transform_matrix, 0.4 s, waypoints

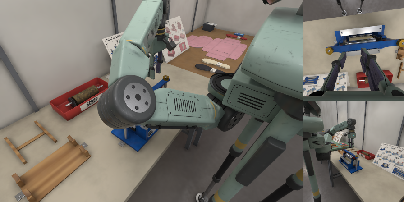R 518 -13 1057, 0 -1 -100, 13 99 -1, 40. Base. Camera 195 462 1385, 44 -62 -65, -81 -59 3
matrix: -0.992 0.126 0.004 0.518 0.126 0.992 -0.006 -0.013 -0.004 -0.005 -1.000 1.057; gripper: 0.040
base: 0.000 0.000 0.000

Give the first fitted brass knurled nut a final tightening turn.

matrix: -0.761 -0.649 -0.003 0.520 -0.649 0.761 0.003 0.102 0.001 0.004 -1.000 1.058
